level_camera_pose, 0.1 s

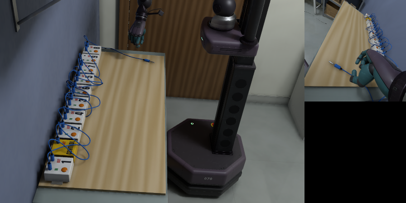R 9 1017 1782, 6 100 -3, -34 -1 -94, 10, tips 17 29 107, 17 66 108, 6 43 74, -10 40 66, -21 39 60. Base. Camera 1111, 5 61 79, 100 -7 0
R502754696506600497466499406010t500500500i500500500m500500500r500500500l500500500 B500500500

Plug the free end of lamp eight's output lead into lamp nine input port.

R509755695517598492459500409010l499500499
